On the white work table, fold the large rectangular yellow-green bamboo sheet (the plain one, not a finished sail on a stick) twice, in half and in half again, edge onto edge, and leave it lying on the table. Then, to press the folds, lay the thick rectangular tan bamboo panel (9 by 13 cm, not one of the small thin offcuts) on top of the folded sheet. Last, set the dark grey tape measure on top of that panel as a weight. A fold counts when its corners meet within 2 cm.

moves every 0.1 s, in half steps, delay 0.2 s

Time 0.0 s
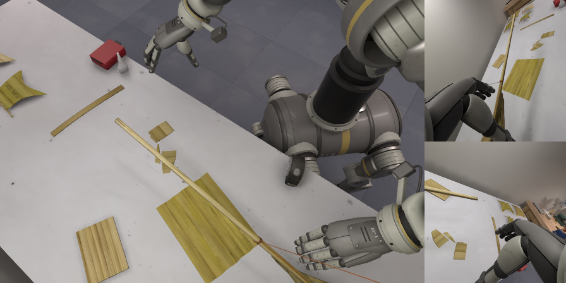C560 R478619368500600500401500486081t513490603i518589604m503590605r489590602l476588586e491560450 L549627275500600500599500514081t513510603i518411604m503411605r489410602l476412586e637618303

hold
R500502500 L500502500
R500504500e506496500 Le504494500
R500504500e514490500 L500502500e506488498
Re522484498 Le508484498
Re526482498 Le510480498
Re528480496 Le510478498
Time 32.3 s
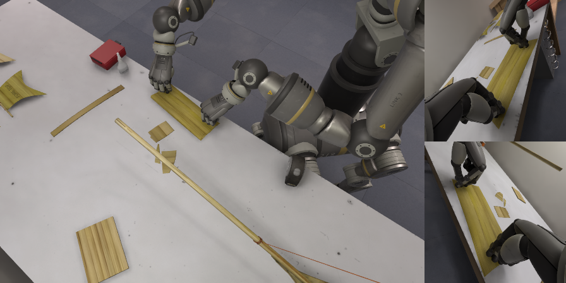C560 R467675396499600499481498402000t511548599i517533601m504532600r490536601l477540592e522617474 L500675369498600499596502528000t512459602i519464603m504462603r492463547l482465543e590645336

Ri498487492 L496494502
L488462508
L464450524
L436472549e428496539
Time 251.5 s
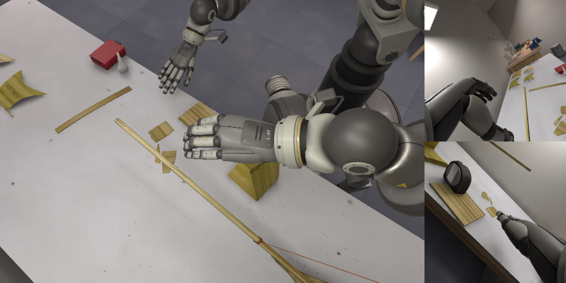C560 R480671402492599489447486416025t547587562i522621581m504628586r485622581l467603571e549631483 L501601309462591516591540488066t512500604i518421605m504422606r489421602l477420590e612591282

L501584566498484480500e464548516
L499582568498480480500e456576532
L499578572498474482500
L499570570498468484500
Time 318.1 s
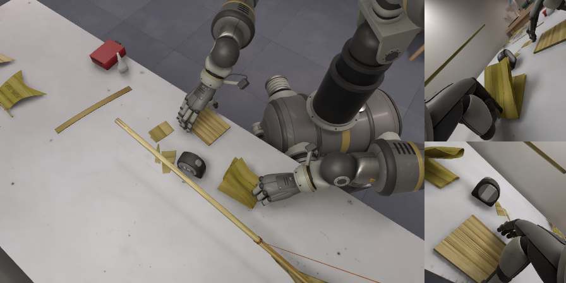C560 R493673370500600500429500430081t513485601i518594601m504596602r489598598l477595580e532624462 L530673313467594496594533511000t518463567i514460605m505464562r492467555l482468550e641620316

Rt500493497
Rm500504499
Rt500493498i500505498m500503499r500502499l500501499
R496504498t499494497i500506496m500506497r500505496l500504496
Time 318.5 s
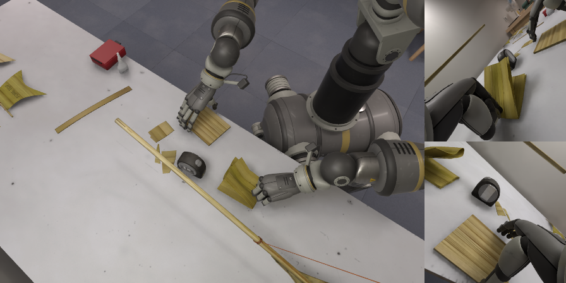C560 R493673370500600500429500430081t513483599i518596600m504597601r489598598l477595580e532624462 L530673313467594496594533511000t518463567i514460605m505464562r492467555l482468550e641620316

Rt502493496i500506496m500506496r500506495
Rt501495497
R498502498t499497498l499503497
R498506498t499499499r500501500l499503497
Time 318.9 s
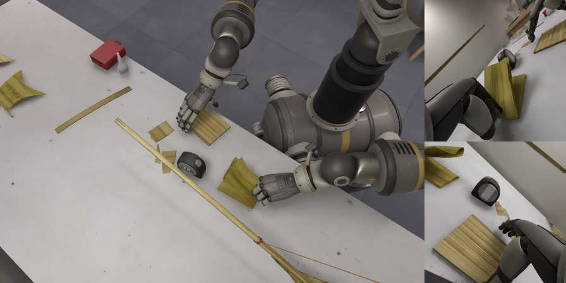C560 R493673370500600500428500430081t514476596i518602596m504603597r489603593l477597579e532624462 L530673313467594496594533511000t518463567i514460605m505464562r492467555l482468550e641620316

R498510498
R498512498l499503497
R498512498
hold
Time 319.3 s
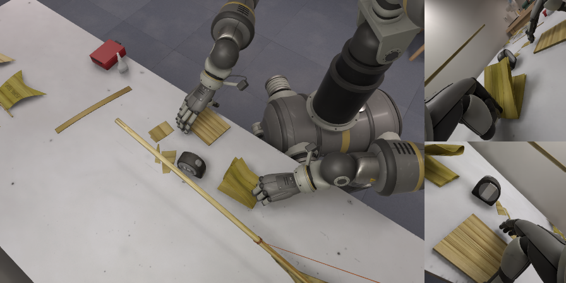C560 R493675370500600500428500430081t513475595i518603596m504603597r489604594l476598578e533625461 L530673313467594496594533511000t518463567i514460605m505464562r492467555l482468550e641620316

hold
Rt500502501i500498502m500498502r500498502l500498502
Rt500504503i500497502r500495503
Rt500504502m500499500
Rt500501500i500497502m500498501r500498501
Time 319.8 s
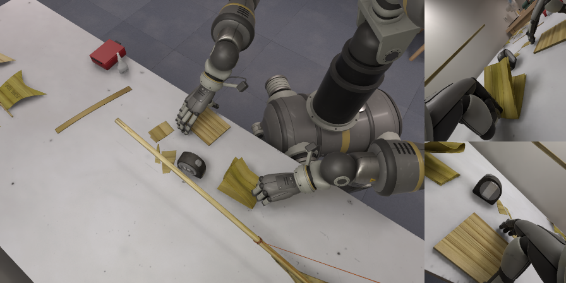C560 R493676369500600500429500430081t513476596i518602597m504603598r489603595l476597578e533625461 L530673313467594496594533511000t518463567i514460605m505464562r492467555l482468550e641620316

Rt500502501i500499500m500499500r500499501
Rt500503501i500497501m500498501
Rt500499500i500499500
Rt500501500m499500500
Rt500505502i500498501m500499500r500496502l500496503
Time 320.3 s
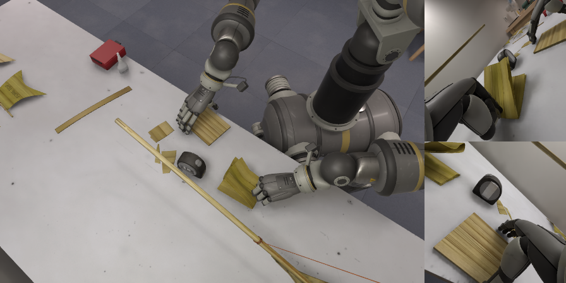C560 R493676369500600500429500430081t513480598i518598598m503600599r489599597l476597579e533625461 L530673313467594496594533511000t518463567i514460605m505464562r492467555l482468550e641620316

Rt500502501i500500501m500498502l500497502
Rt500503502i500498502m500496503l500497502
Ri500498502 Li499494501
Ri500498501m500500499
Rt500507502i500496501m500498500
